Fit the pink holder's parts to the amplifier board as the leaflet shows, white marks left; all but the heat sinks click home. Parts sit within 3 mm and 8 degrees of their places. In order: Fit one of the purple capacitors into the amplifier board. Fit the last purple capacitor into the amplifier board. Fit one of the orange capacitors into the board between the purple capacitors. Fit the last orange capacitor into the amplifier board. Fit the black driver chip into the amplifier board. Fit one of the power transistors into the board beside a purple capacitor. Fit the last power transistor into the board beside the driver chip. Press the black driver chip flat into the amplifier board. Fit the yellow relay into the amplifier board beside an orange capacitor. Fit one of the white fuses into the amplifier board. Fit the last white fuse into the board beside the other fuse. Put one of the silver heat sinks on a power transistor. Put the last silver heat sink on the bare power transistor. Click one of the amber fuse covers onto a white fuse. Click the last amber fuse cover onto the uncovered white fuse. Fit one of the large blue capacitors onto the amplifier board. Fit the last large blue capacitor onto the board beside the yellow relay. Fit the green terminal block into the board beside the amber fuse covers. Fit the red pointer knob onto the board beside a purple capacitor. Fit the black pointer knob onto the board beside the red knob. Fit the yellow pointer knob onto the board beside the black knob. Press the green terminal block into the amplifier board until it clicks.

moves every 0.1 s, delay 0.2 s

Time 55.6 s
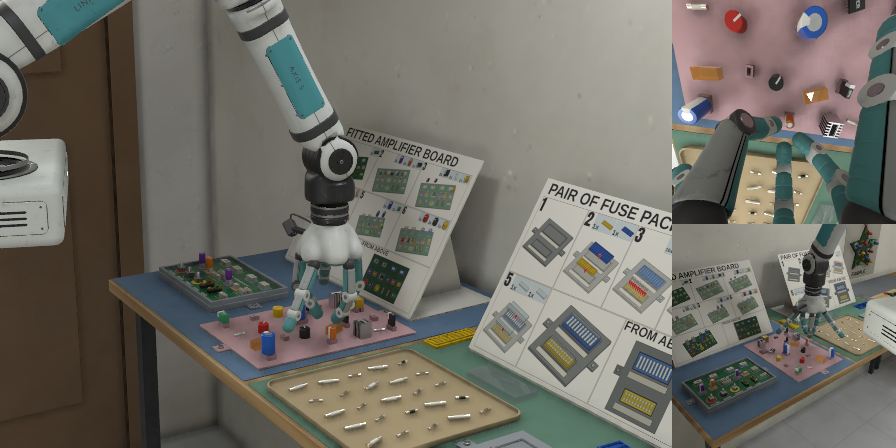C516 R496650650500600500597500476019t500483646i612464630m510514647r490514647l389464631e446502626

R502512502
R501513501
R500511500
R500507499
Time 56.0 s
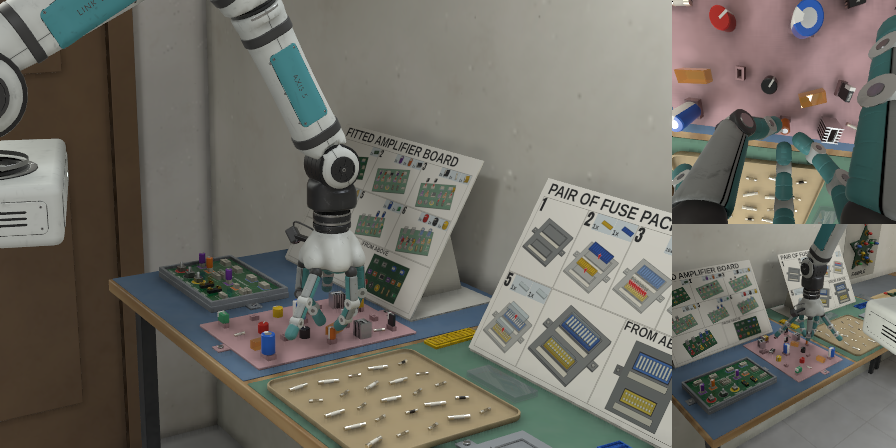C516 R497654651500600500597500475019t500483646i612464630m510514647r490514647l389464631e447505627

hold
hold
R499499499t500501501m499498500r501498500l498499498
Rt500504501m497496500r503496500
R499500499t500505500m497495500r503495500
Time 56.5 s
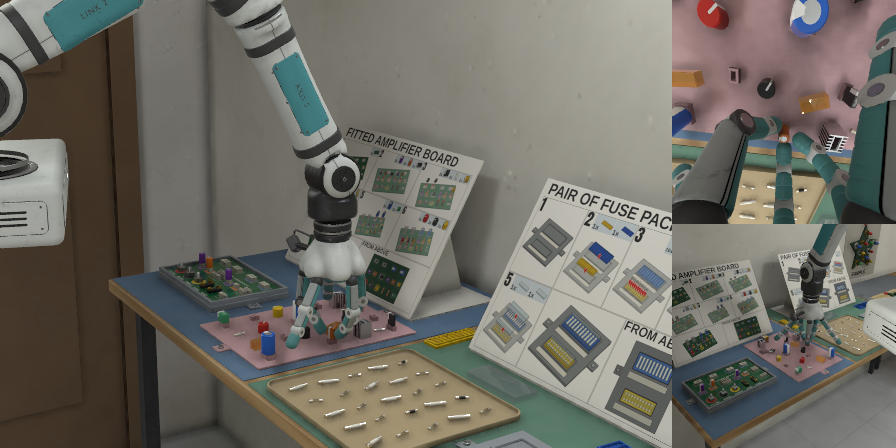C516 R498657651500600500597500475019t500483646i612464630m510514647r490514647l389464631e449507628

Rt500506500m496495500r504495500l499500499
Rt500506499m496495499r504495499
Rt500504497m497496497r503496497
Rt500513491i498500502m492490492r508490492l501500501
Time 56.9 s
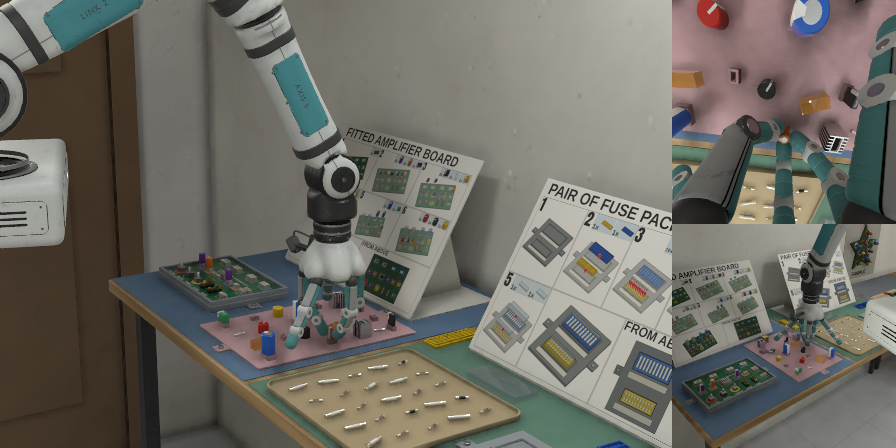C516 R498657651500600500597500475009t500487648i612464630m508510648r492510648l388463630e449507628

Rt500521485i495501504m488484487r512484487l504501503
Rt500523484i493502506m487483486r513483486l507502505
Rt500522485i494502505l506502505
Rt500521485i494502505l506502505
Ri494502505l506502504
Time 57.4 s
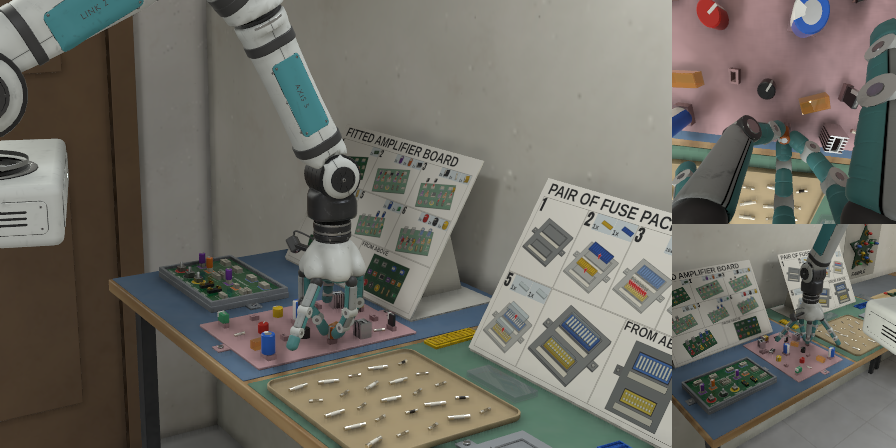C516 R498657651500600500597500475006t500489646i608465633m507509647r493509647l393465634e449507628

Ri494502504l506502504
Ri497501502l505502503
Rl506502504
hold
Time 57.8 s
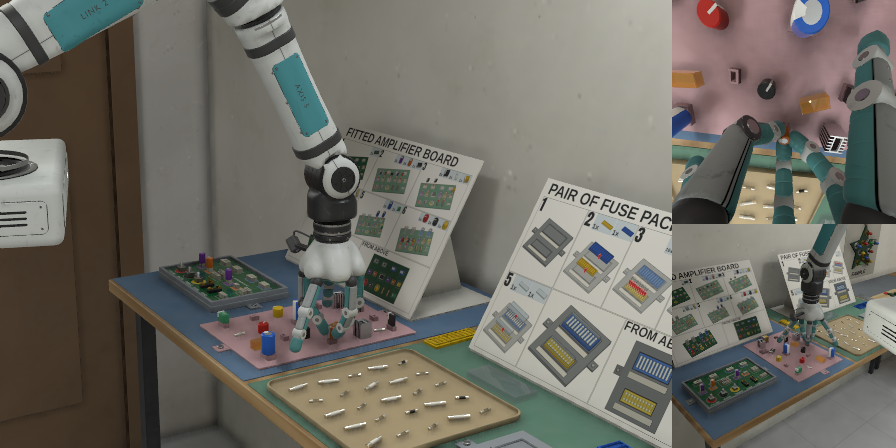C516 R498657651500600500597500475006t500489646i601467639m507509647r493509647l401468640e449507628

R499496500
R498491502500502500500
R492481509500508500500
R484474519500516500500
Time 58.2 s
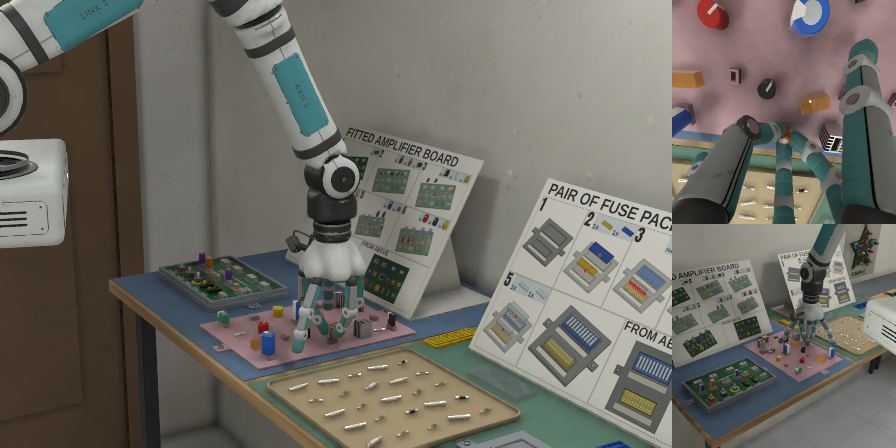C516 R498656651500600500597500475006t500489646i597468642m507509647r493509647l406469643e449507628

R474475534500526500500
R466481545501534500500
R462490550501537500500
R462497550500538501500
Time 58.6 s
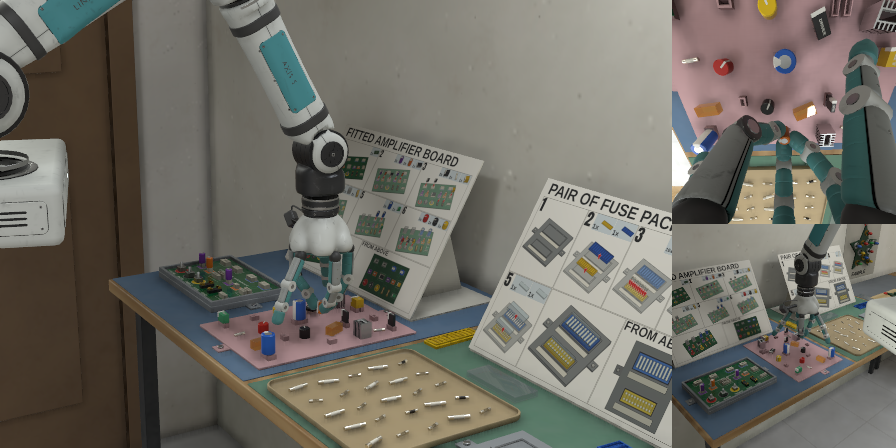C516 R491647660501600500588499453006t500489646i597468642m507509647r493509647l406470644e442500631

R463501549500539501500
R463503549501539500500
R462506550501538500500
R462509551501538500500
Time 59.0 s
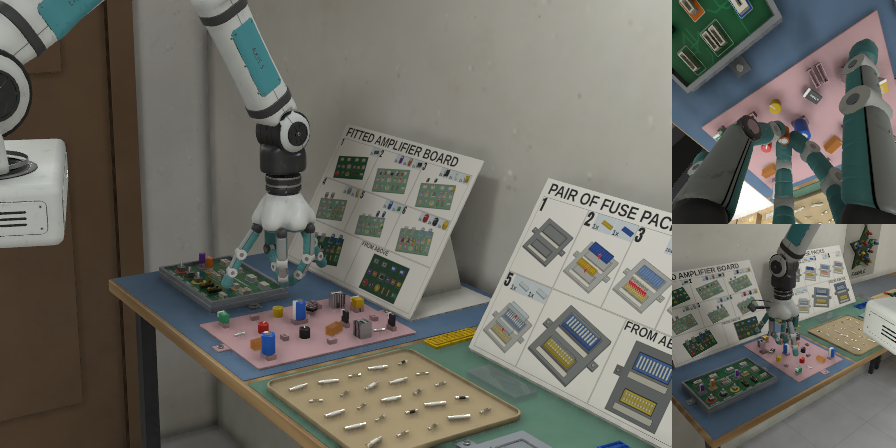C516 R476645683500600499549499413006t500489646i597468642m507509647r493509647l406470644e432499643

R465510546501536500500
R471509538501530500500
R480506526501521500500
R489503512501511500500
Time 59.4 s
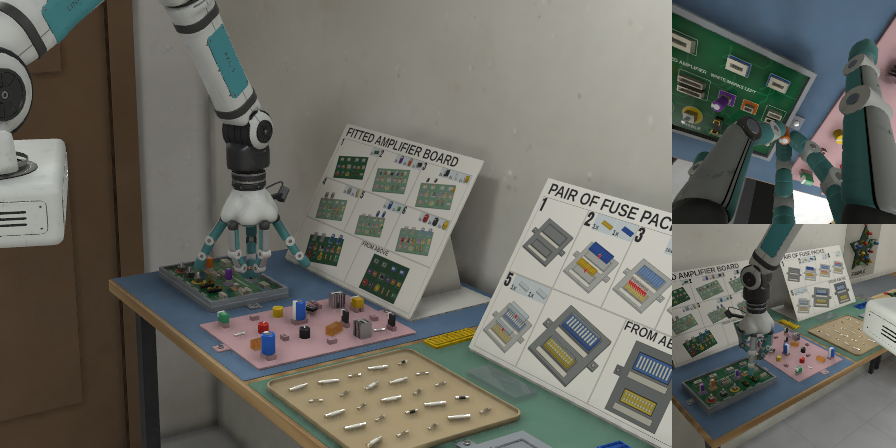C516 R460649705500600499496499400006t500489646i597468642m507509647r493509647l406470644e424505655

R496500503501504500500
R499500500t500520487m487483486r513483486
hold
hold
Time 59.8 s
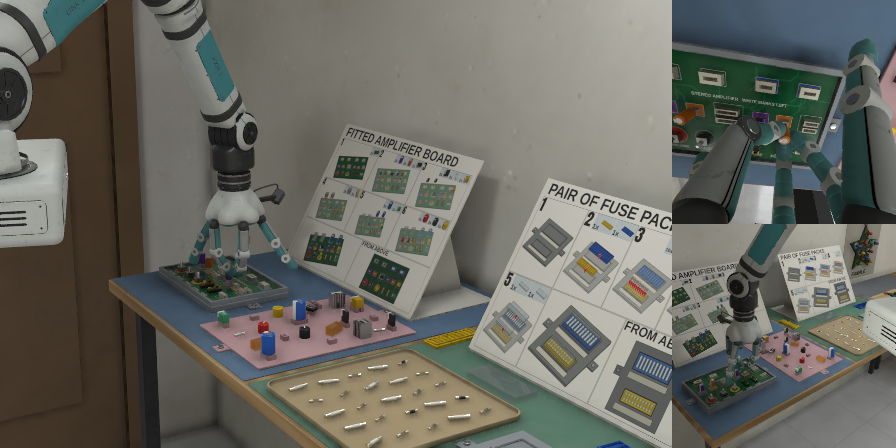C516 R455651712501600500475500403006t500489646i597468642m507509647r493509647l406470644e421508659

hold
R499500498
R499503498500502500500
R499505498
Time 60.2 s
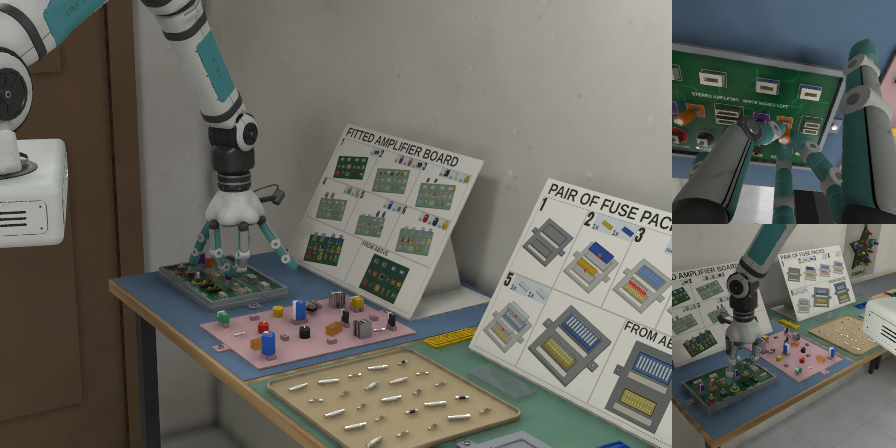C516 R455652713501600500475500403006t500489646i597468642m507509647r493509647l406470644e421508659

R499506499
R499505499
R499505499
R500506499
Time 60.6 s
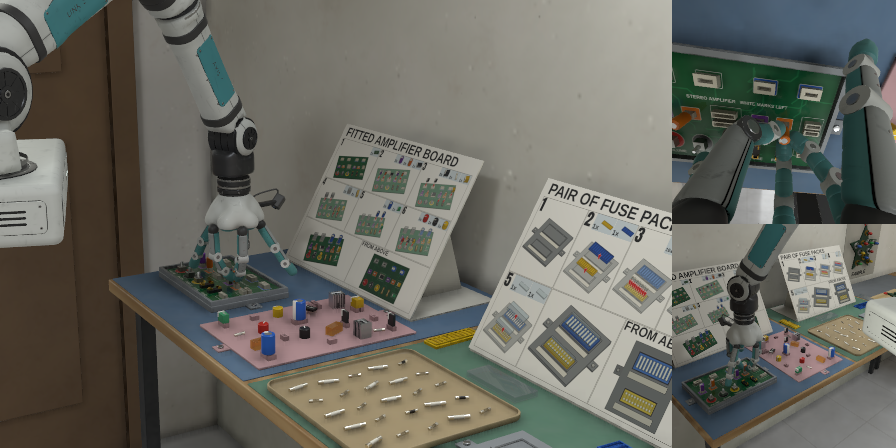C516 R454654712500600500474500404006t500489646i597468642m507509646r494509646l406470644e421509660

hold
R499506499
R499506499
R499505499
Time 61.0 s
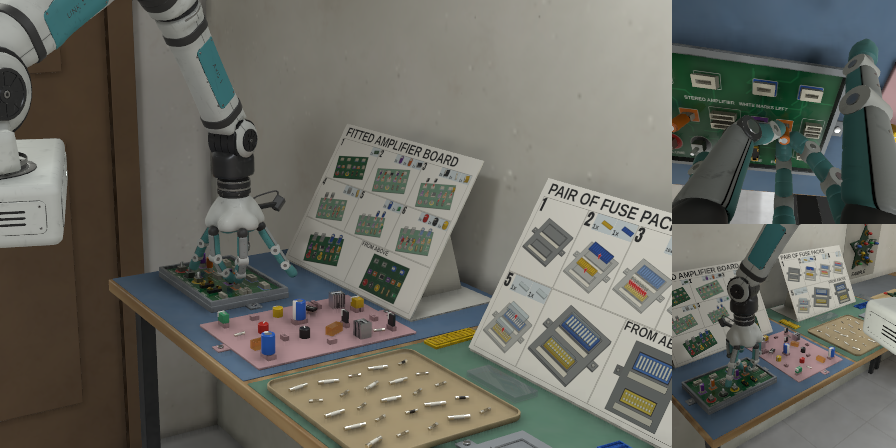C516 R454655712500600500474500404006t500489646i597468642m507509646r494508646l406470644e422510660

R500506499
hold
hold
R500501499t500516490i502500499m491487490r510487490
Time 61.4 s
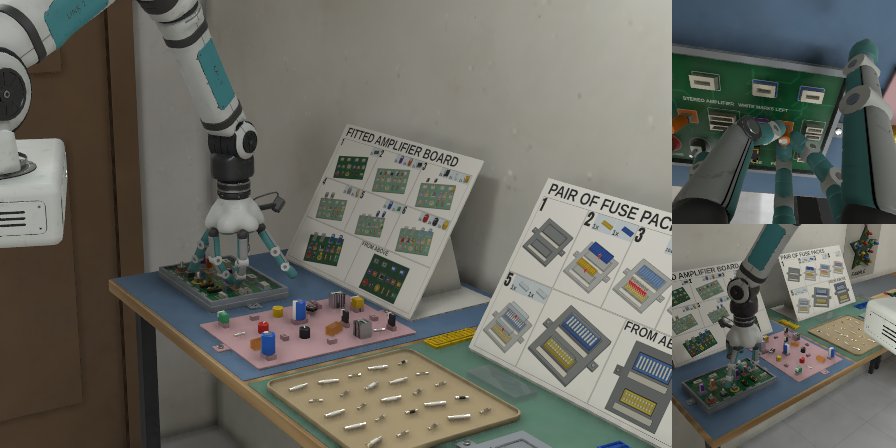C516 R454655712500600500474500404006t500489646i597468642m507509646r494508646l406470644e422511661

R499502499t500505497i501500500m497496497r503495497
Rt500499500m500501500r500501500
R499501498
Rt500499500i499500500m500501500r499500500
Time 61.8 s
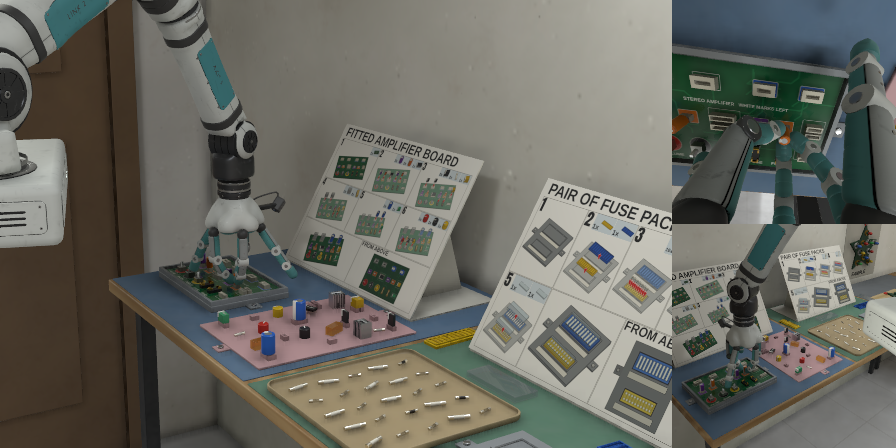C516 R454655713500600500474500404007t500488646i597468642m507510646r493509646l406470644e422511661

Ri499500501r500500499
Rt500497499i502499499m502502499r498503499l498499499
hold
Rm502502500
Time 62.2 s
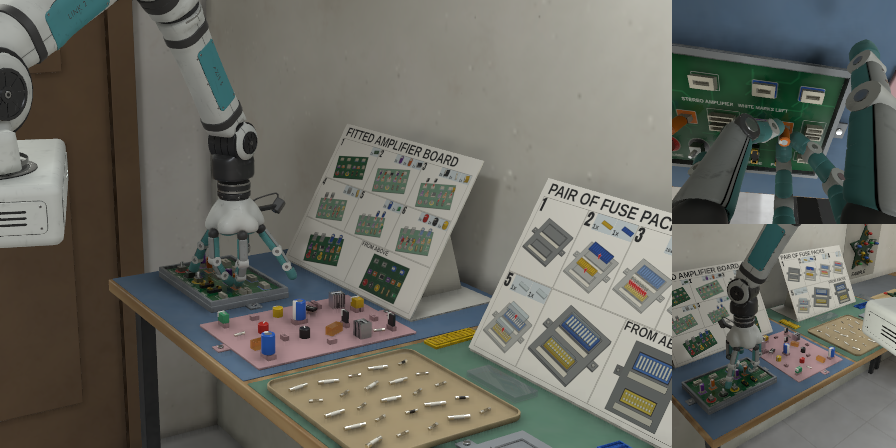C516 R454656712500600500474500404011t500487646i597468642m508511647r492510646l406470644e422511661

Rt500499501i507498495r499501501l492498494
R500498499l488496491
R500494499i510497491l488496491
R500490499t500498500m501502500r499502500l490497492
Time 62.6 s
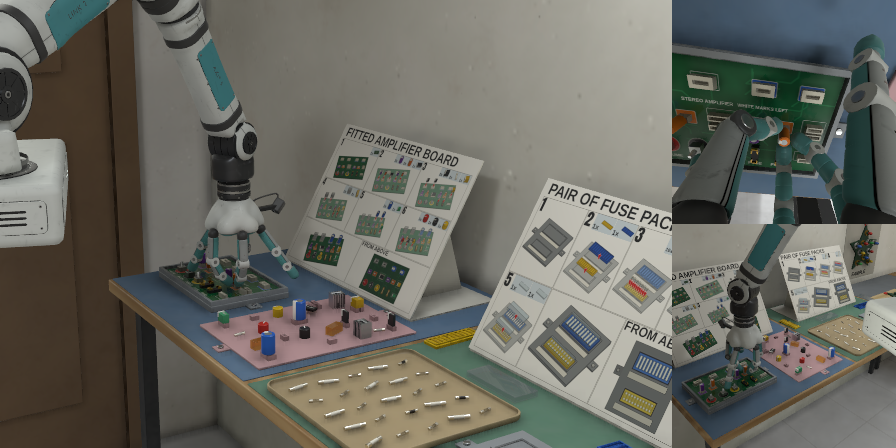C516 R454656712500600500474500404016t500484646i601467639m510513646r490513646l401468640e422511661

R501485497500498500500t500494500i507498494m503505500r497505500l493498494
R505483494500494500500t500491500m505507500r495507500
R516488486501483500500i507498494
R526495477500472500500i504499496r497504500
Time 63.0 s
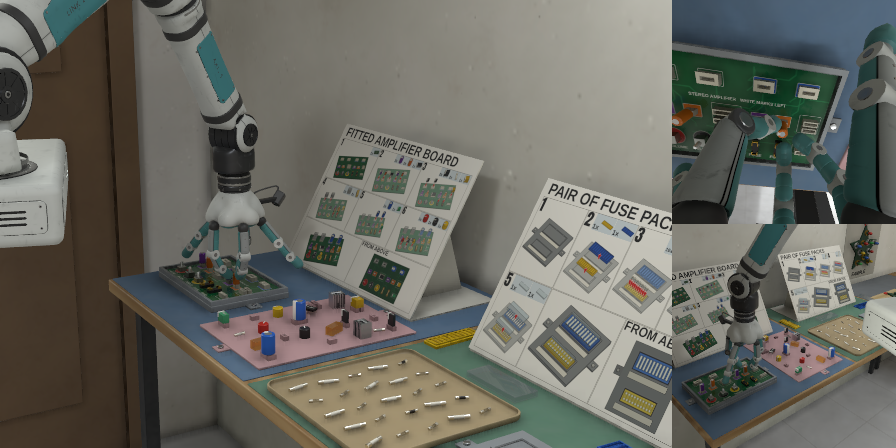C516 R455651712500600500476500403023t500480647i608465634m511515646r489516646l389464631e421508659

R534499471500464500500
R537500469500460500500
R537500467500459500500i503499497
R537500467500458500500
